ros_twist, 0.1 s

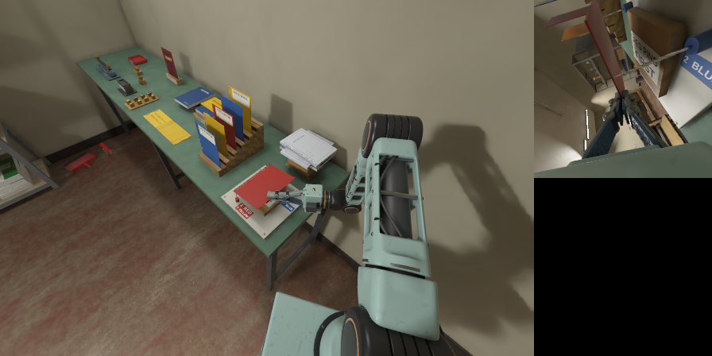R 438 263 109, -10 99 -13, -8 -14 -99, 1. Base. Head 16 50. Camera -6 156 758, 62 18 -77, 28 -96 0

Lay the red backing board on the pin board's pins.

twist: {linear: {x: 0.000, y: 0.001, z: -0.109}, angular: {x: 0.00, y: 0.00, z: 0.00}}
gripper: {position: 0.000}
cmd_vel: {linear: {x: 0.000, y: 0.000}, angular: {z: 0.00}}
head: {pan: 0.00, tilt: 0.00}
